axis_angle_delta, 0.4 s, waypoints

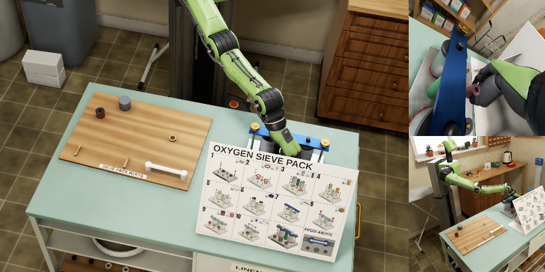R 764 -57 91, 10 -18 -98, 88 47 0, 26, tips 15 25 124, 24 67 126, 6 66 125, -10 43 56. Base. Camera 1633 -705 1500, -58 25 -78, 35 94 4

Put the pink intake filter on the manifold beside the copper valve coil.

position: 0.2 -0.1 -1.2; rotation: 0.54 0.23 -0.81 2.2; gripper: 1.2; thumb: 0.1 1.4 -0.3; index: -0.1 -0.8 -0.2; middle: 0.0 -0.5 -0.2; ring: 0.0 0.0 0.0
